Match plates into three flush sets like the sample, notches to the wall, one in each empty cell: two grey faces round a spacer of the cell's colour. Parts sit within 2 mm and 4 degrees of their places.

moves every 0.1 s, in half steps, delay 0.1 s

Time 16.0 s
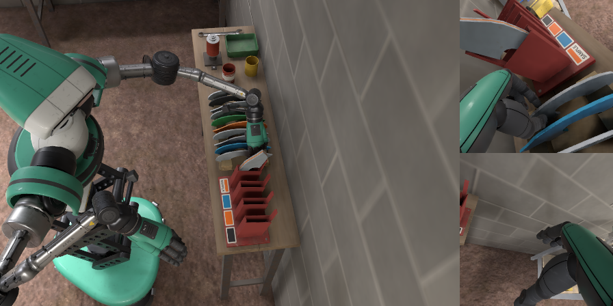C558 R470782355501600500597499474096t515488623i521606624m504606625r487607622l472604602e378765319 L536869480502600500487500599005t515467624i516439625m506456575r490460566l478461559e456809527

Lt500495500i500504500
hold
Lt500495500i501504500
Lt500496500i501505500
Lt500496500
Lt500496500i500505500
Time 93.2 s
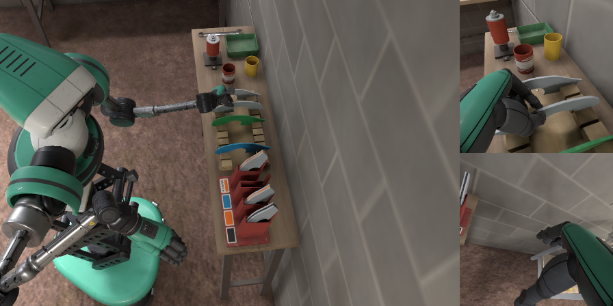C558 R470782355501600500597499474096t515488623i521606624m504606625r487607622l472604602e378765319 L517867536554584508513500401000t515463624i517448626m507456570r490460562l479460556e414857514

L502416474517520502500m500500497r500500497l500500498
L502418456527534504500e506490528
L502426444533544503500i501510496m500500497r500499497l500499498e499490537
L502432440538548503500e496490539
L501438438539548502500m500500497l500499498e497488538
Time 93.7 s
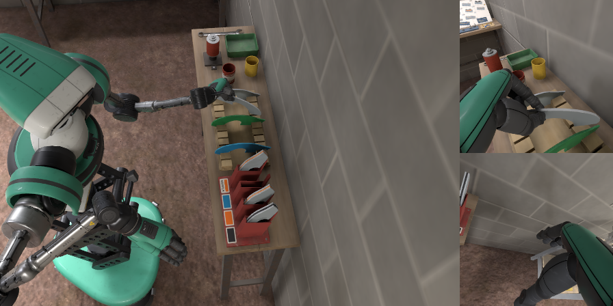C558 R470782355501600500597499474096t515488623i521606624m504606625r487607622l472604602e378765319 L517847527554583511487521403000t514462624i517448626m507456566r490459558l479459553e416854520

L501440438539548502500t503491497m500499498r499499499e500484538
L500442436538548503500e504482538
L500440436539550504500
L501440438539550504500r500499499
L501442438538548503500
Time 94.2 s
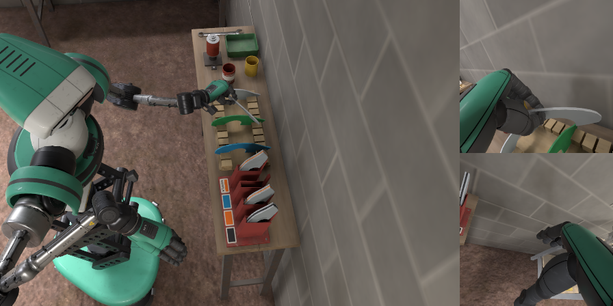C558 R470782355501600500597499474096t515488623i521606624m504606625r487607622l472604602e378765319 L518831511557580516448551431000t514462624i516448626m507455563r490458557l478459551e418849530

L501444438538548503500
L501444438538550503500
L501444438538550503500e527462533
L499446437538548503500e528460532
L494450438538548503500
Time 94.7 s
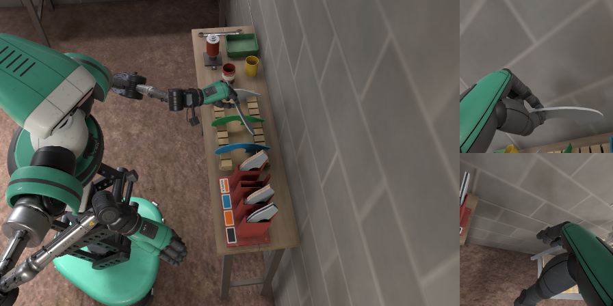C558 R470782355501600500597499474096t515488623i521606624m504606625r487607622l472604602e378765319 L518816495562576517426565480000t515462624i516448626m507455563r490457556l478459551e424841538

L491454437538550503500
L490458435536550504500
L490462435537550505500
L490470430539550504500
L491478428538548503500
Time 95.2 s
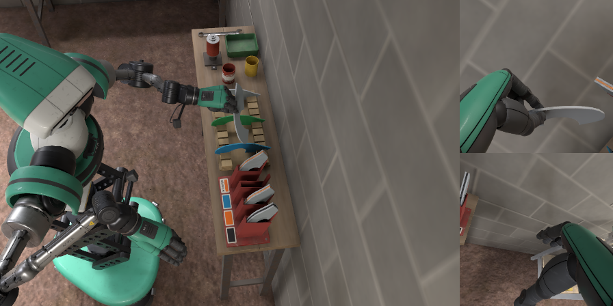C558 R470782355501600500597499474096t515488623i521606624m504606625r487607622l472604602e378765319 L517806479566573515426561530000t515462624i516448626m507455563r490457556l478459551e431833541

L495488426536548504500
L498498424537550505500
L507510424539550504500
L518522423538550503500
L531532427534546505500
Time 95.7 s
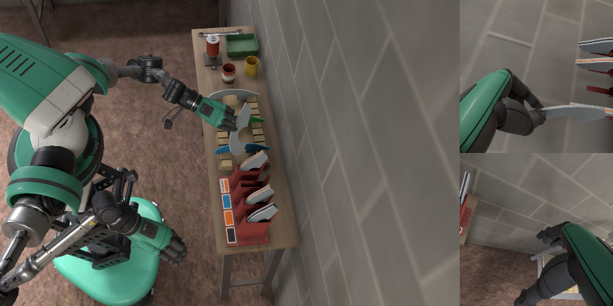C558 R469782355501600500597499474096t515488623i521606624m504606625r487607622l472604602e378765319 L516805458570570511451536579000t515462624i516448626m507455563r490457556l478459551e443823538

L541540433531544504500
L546540442529538503500
L549538451524530503500
L547530464515522503500
L539522475508514503500
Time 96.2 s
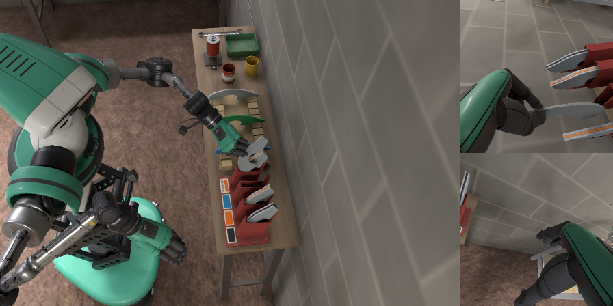C558 R470782355501600500597499474096t515488623i521606624m504606625r487607622l472604602e378764319 L527815443571570506481511597000t515462624i516448626m507455563r490457556l478459551e452818528

L527512486504508500500
L512504493
hold
hold
hold
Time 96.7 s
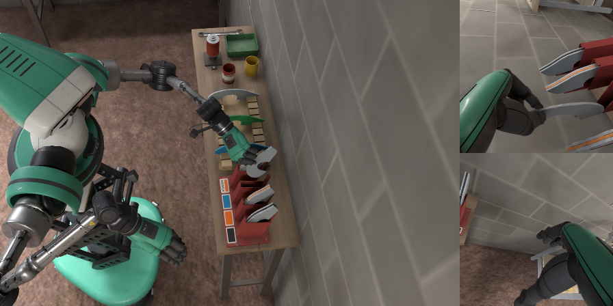C558 R470782355501600500597499474096t515488623i521606624m504606625r487607622l472604602e378765319 L532817440571570504486508599000t515462624i516448626m507455563r490457556l478459551e453817526

L503500501493500504500
L505504502486502507500
L507504501482502509500
L505506502484502508500
L500512500
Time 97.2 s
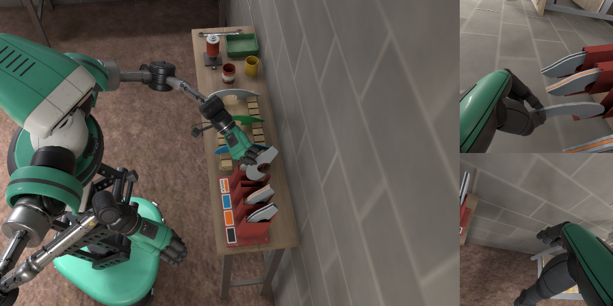C558 R470782355501600500597499474096t515488623i521606624m504606625r487607622l472604602e378765319 L533818440567574497486517598000t515462624i516448626m507455563r490457556l478459551e452819526

L498520501496500502500
L496524497
L496524497
L495524496502500499500
L495526496
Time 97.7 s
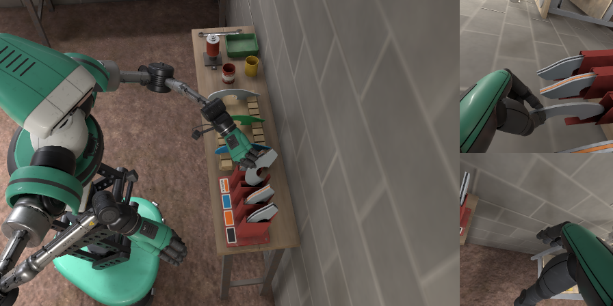C558 R470782355501600500597499474096t515488623i521606624m504606625r487607622l472604602e378765319 L532823439566575495486519597000t515462624i516448626m507455563r490457556l478459551e450822527

L496528493
L497528490
L496530493
L494534494
L494536497
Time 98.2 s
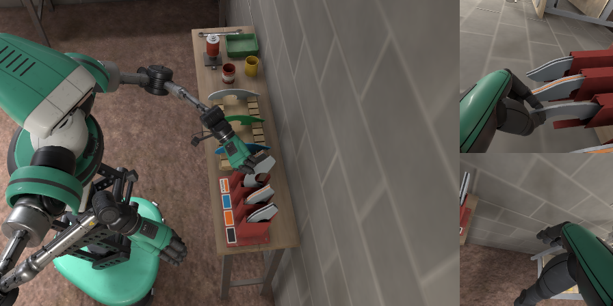C558 R470782355501600500597499474096t515488623i521606624m504606625r487607622l472604602e378765319 L532831437566575495486519597000t515462624i516448626m507455563r490457556l478459551e448825526

L494538497498500501500
L494540497
L494544497497500499500
L492544497
L492542497
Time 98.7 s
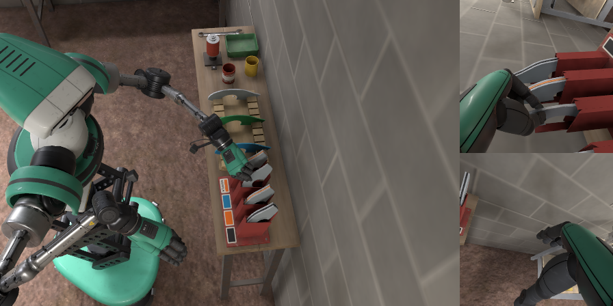C558 R470782355501600500597499474096t515488623i521606624m504606625r487607622l472604602e378765319 L530841436566575494486520597000t515462624i516448626m507455563r490457556l478459551e446829526

L495524498
hold
L500498500
hold
Lt502493498i501507497
Lt500498499i500502499
Lt500501500i500499500
Lt500502500i500499500
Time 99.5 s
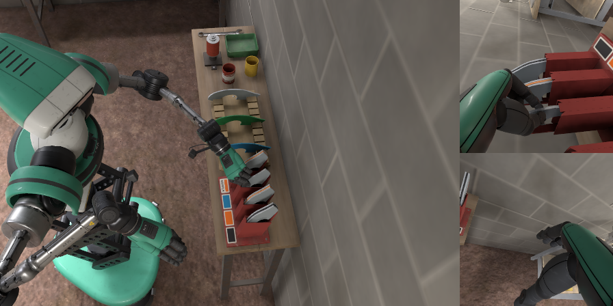C558 R470782355501600500597499474096t515488623i521606624m504606625r487607622l472604602e378765319 L529846436566574494486520597000t515463624i516447626m507455563r490457556l478459551e444831527

Lt500502500i500499500
Lt500502500i499498500
Lt500505500i499494500m500500502r500501501l500501501
Li499493500m500501505r500503503l501502503
Lt500502500m500501504r500502506l500502505
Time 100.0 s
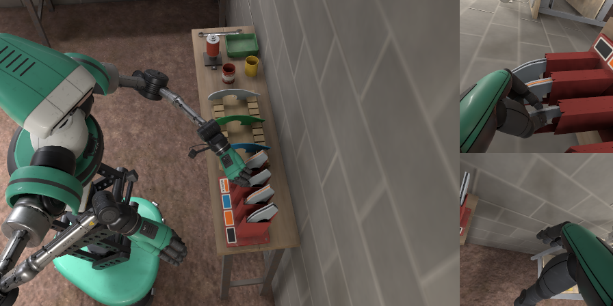C558 R470782355501600500597499474096t515488623i521606624m504606625r487607622l472604602e378765319 L529846436567574494486520597003t515467624i516443626m507455564r490458557l478459551e444831527

Lm500502505
Lm500501504r500500503l500500502
Lm500501504r500500502l501500502
L498498501r500500502
L486484499m499500502r500500502
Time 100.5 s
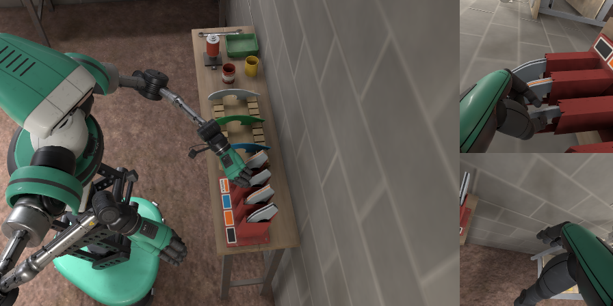C558 R470782355501600500597499474096t515488623i521606624m504606625r487607622l472604602e378765319 L529846436567574494486520597005t515468624i515439626m507457572r490460563l478461557e444831527

L476472497500500504500m499499502r500500502l500500502
L477468494501502515500r500500502
L483474502503502528500r500500502l500500502
L483482545505502531500
L481486596504504529500
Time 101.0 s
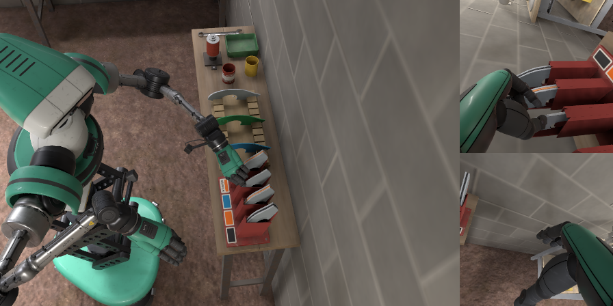C558 R469782355501600500597499474096t515488623i521606624m504606625r487607622l472604602e378765319 L524841436556582494485517597006t515468624i515438626m506457574r490460566l478461559e446827528

L482492629505504531500
L491500636505504536500
L513518631506504537500
L534536620507504539500
L551550602506504537500
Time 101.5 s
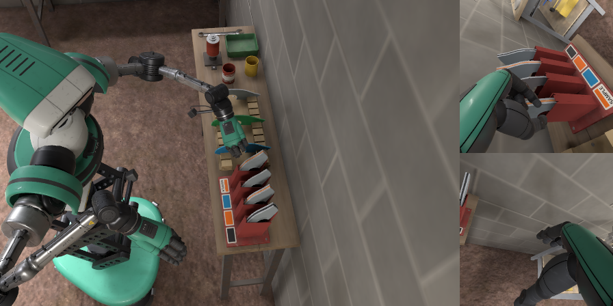C558 R469782356501600500597499474096t515488623i521606624m504606625r487607622l472604602e378765319 L521841465533594496484509598006t515468624i515438626m506457574r490460566l478461560e442821540

L558554585504504534500
L553554567504502529500
L541548553505502522500
L528542535505500513500
L516536521504500507500
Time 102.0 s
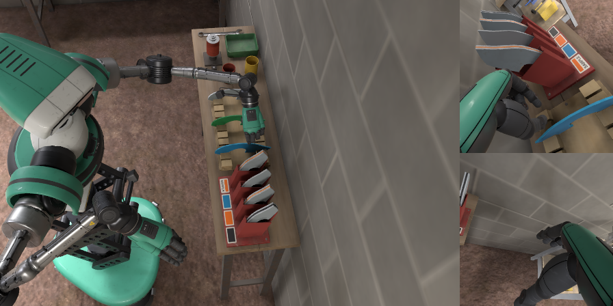C558 R470782355501600500597499474096t515488623i521606624m504606625r487607622l472604602e378765319 L533855487504600499487501599006t515468624i515438626m506457574r490460566l478461560e452816530

L507522510502500504500
hold
hold
hold
L498520501
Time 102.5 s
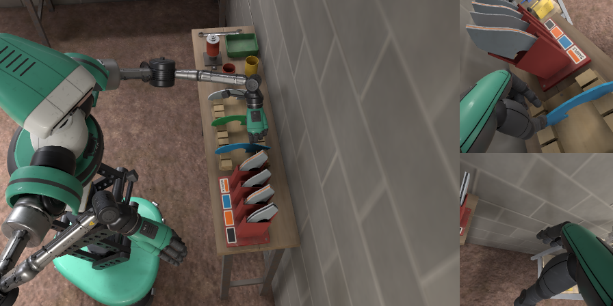C558 R470782355501600500597499474096t515488623i521606624m504606625r487607622l472604602e378765319 L535859488501600500487500599006t515468624i515438626m506457574r490460566l478461560e453815528

L496540502
L496546500
L500536500
L500524500
L500514500
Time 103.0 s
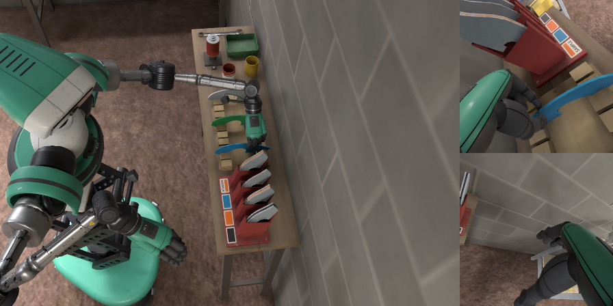C558 R470782355501600500597499474096t515488623i521606624m504606625r487607622l472604602e378765319 L534869488501600500487500599006t515468624i515438626m506457574r490460566l478461560e452818526

L500506500
hold
L500500500
hold
Lt500498501i500504500
Lt501496501i501506500
Li501506500
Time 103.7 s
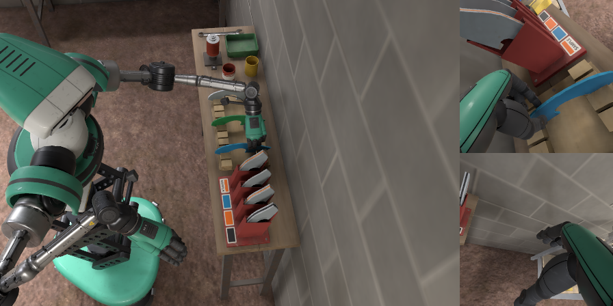C558 R470782355501600500597499474096t515488623i521606624m504606625r487607622l472604602e378765319 L534870488502600500486500599004t515467625i516440626m506457574r490460566l478461560e452819526

Lt500494500i501506500
Lt500494499i501506499
Lt500494499
Lt500496499
Lt501492497i501508497m500500499r500500498l500500499
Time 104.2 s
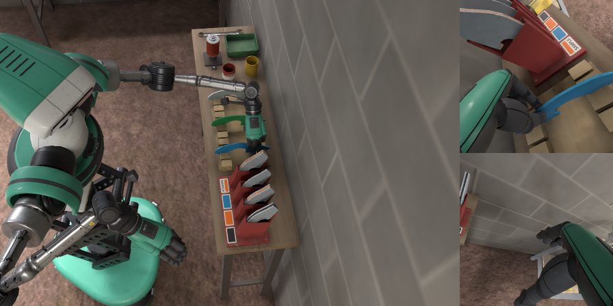C558 R470782355501600500597499474096t515488623i521606624m504606625r487607622l472604602e378765319 L534870488502600500487500599000t515462625i517446626m506456574r490460566l478461560e452819526

L500496500t501489496i502512496m501500497r500500497l501500497
L500482500
L500462500501500497500m500500497r500500497l501499497
L496440497500500496500m500500497r500500497l501499497
L492424493501500493500m500500497e491484534
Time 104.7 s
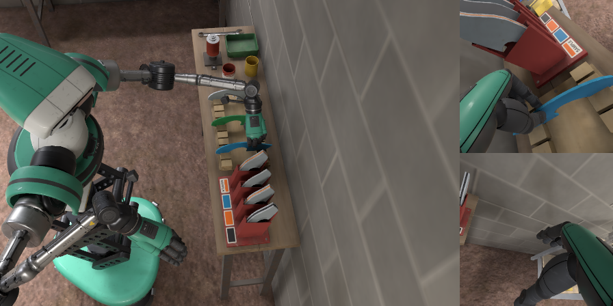C558 R470782355501600500597499474096t515488623i521606624m504606625r487607622l472604602e378765319 L535865488503600500486500599000t515461624i517447626m506456570r490460562l479460556e451818528

L480416479502498478500m500500497r500500497l500500498
L468416465504498464500
L456414451503498453500m500500497r500499497l500500498
L452410439503498446500
L449414430504498444500
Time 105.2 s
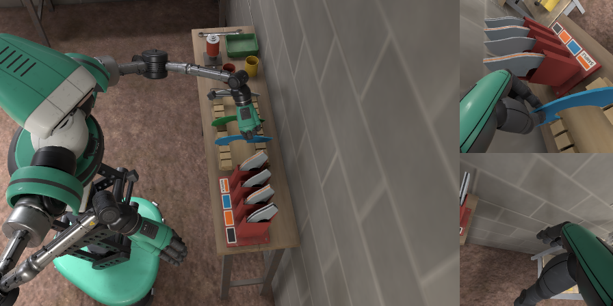C558 R470782355501600500597500474096t515488623i521606624m504606625r487607622l472604602e378765319 L528843481530595504484501599000t515461624i517447626m506456566r490460558l479460553e441817544

L454420425505498441500t502490497m500499498r499499499l500499499
L460426424505498441500
L468432422505500441500
L480440420505500441500m500499499r500499499l500499499
L496446420505498441500
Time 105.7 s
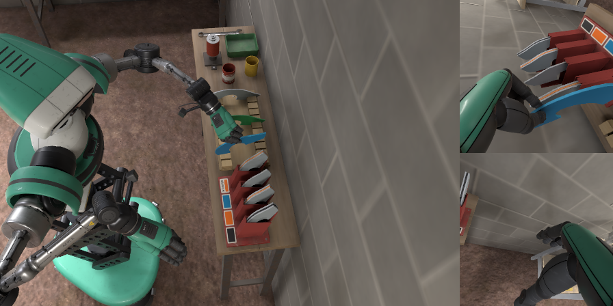C558 R469782355501600500597499474096t515488623i521606624m504606625r487607622l472604602e378765319 L520823462574567509484504599000t515461624i517447626m506455564r490459557l478459552e438820545

L511462431505498445500
L524482442503498451500
L532502458504498457500
L537516467503498462500
L536518479502498474500
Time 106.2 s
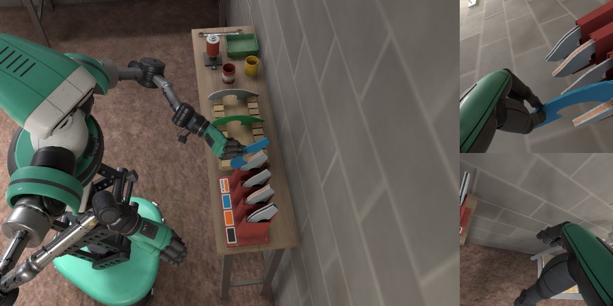C558 R470782355501600500597499474096t515488623i521606624m504606625r487607622l472604602e378765319 L526816447595529513484508598000t515461624i517447626m506455563r490458556l478458551e440830534

L532514483501500486500
L523506492501500493500
hold
hold
hold
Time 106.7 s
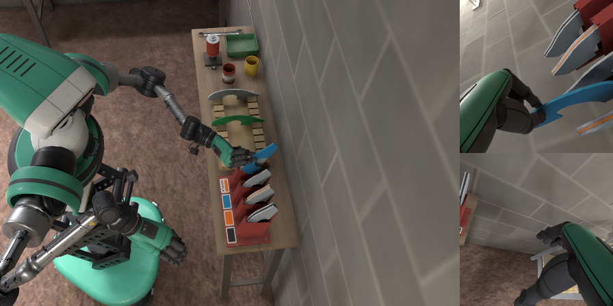C558 R470782355501600500597499474096t515488623i521606624m504606625r487607622l472604602e378765319 L532818444597519514484509598000t515461624i517447626m506455563r490458556l478458551e441832531

L500500500
Lt503490497r500499499
L501500497499500498500
L503502492490504494500
L505506484484506491500
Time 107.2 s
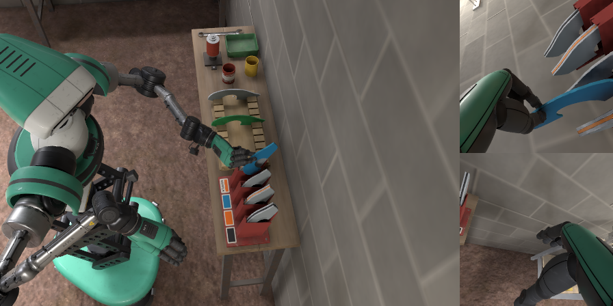C558 R470782355501600500597499474096t515488623i521606624m504606625r487607622l472604602e378765319 L532818443597518513485510598000t516461625i517447626m506455563r490457556l478458551e440833530

L506508481481506490500
L504510482484506491500
L501516488490504494500
L497522495
L496522497502500499500
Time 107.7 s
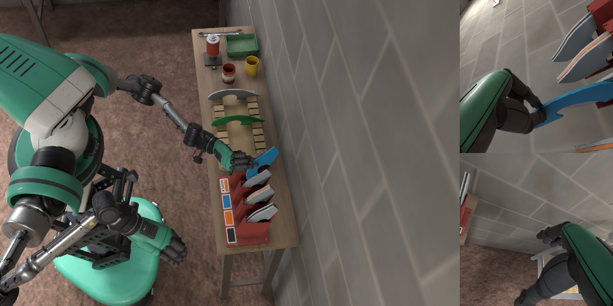C558 R470782355501600500597499474096t515488623i521606624m504606625r487607622l472604602e378765319 L533821439599513507490523597000t516462625i517447626m506455563r490457556l478458551e435840526

L496522497
L495524496503502501500
L496524497503502501500
L496524497
L496528497502502499500
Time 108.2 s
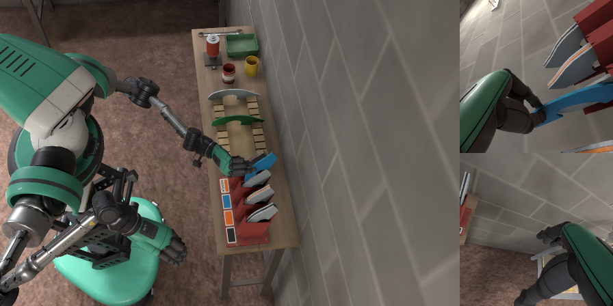C558 R470782355501600500597499474096t515488623i521606624m504606625r487607622l472604602e378765319 L532827438599513506491521597000t516462625i517447626m506455563r490457556l478458551e433843525

L495542498500502500500
L493550499
L493546499
L495534498
L497518499
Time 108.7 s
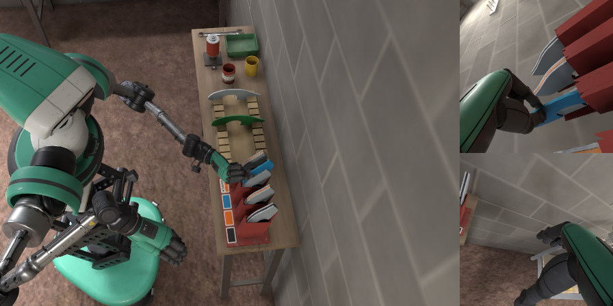C558 R470782355501600500597499474096t515488623i521606624m504606625r487607622l472604602e378765319 L531838438599513505492521597000t516462625i517447626m506455563r490457556l478458551e427848523

hold
hold
Lt502493498i500507498
Lt500498500i500502500
Lt500501500i500499500
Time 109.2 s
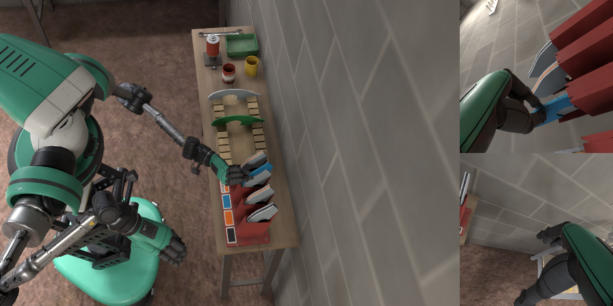C558 R470782355501600500597499474096t515488623i521606624m504606625r487607622l472604602e378765319 L531839438599513506492521597000t515462625i517447626m506455563r490457556l478458551e427848523

Lt500501500
Lt501501499i500496500
Lt501501499i500492501
Lt500505499i498486501m500501503r500501502l500501501
Li498483500m500501506r500502506l501503503
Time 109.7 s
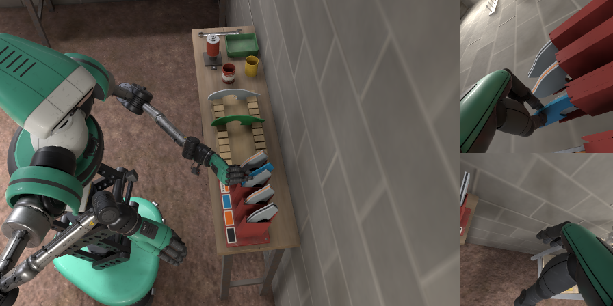C558 R469782355501600500597499474096t515488623i521606624m504606625r487607622l472604602e378765319 L531839438599513506492521597002t516466624i517443627m506455563r490457556l478458551e427848523

Lt499503500i498491497r500501504l500501504
Lt500499500i500500498r500503504l500501503
Li500505499m500500502r500501505l500499504
Lt500499500i500504501m500500502l501501504
L494498501m500500502l501501504
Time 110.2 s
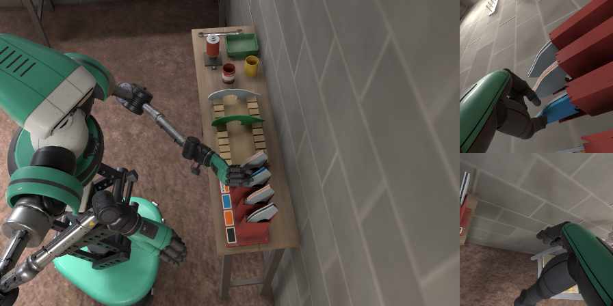C558 R470782355501600500597499474096t515488623i521606624m504606625r487607622l472604602e378765319 L531839438599513506492521597006t515468624i516438625m507456570r490460564l478460557e427848523

L479496502498500501500m500500502r500500502
L464494512500502504500m500500502
L456494537499502512500m500500502r500500501
L459496564500502521500m500500502
L474500593501502531500
